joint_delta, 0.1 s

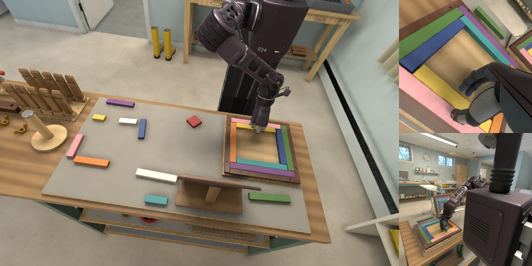R joints 105 18 -125 123 62 -63 113, 392 -4 57, -28 0 -96, 96 2 -28, 31, tips 13 17 104, 20 60 105, 5 61 105, -8 34 55, -18 33 50. Torso joints 649. Base. Camera 922 -235 665, -59 -1 -81, -13 99 9

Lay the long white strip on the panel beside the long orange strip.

R524509497566415443577501t500500500i500501500m500501500r500500500l499500499 B500500500
